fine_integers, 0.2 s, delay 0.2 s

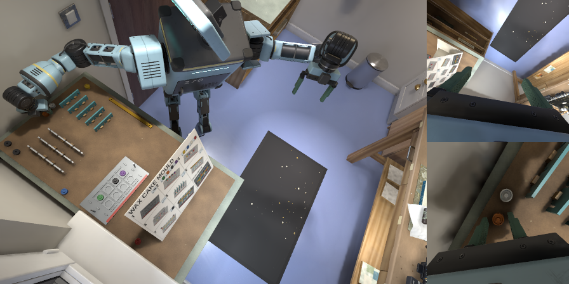R -10 -758 876, -24 4 -97, 12 99 1, 42. L 402 325 1279, 29 -17 -94, 51 86 0, 110. Base. Camera 746 -341 1974, -32 28 -90, 32 93 18
-994,-75797,87637,-1777,-28901,-321,4238,40228,32479,127914,7400,27094,-1228,11000,0,0,0

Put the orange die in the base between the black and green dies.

-1006,-75749,87362,-1799,-28931,-208,1438,40239,32478,127911,7399,27095,-1227,11000,-3,-2,0
